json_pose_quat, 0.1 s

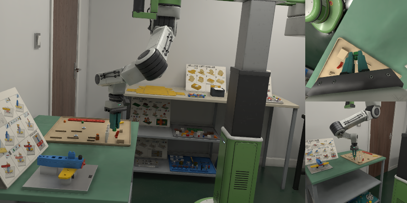R 525 61 102, 0 -1 -100, 67 74 -1, 15. Base. Camera 382 1546 528, -2 -98 -20, -100 0 7
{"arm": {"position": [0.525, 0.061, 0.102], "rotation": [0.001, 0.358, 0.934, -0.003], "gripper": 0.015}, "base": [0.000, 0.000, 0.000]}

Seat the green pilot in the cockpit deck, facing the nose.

{"arm": {"position": [0.549, 0.121, 0.110], "rotation": [0.001, 0.305, 0.952, -0.003], "gripper": 0.000}}
